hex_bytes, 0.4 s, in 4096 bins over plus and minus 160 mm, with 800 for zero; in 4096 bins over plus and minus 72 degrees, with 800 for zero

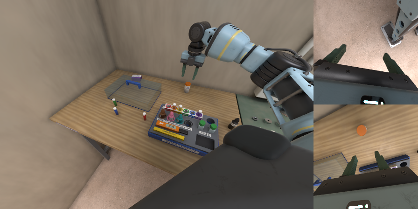R 181 309 533, -1 100 0, 88 1 -48, 52. L -193 919 -332, -14 94 30, 96 21 -19, 110. Base. Camera 1269, 0 71 70, 100 0 0

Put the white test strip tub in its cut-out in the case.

AF97DCA418107FE984874800800800800800800000800800800
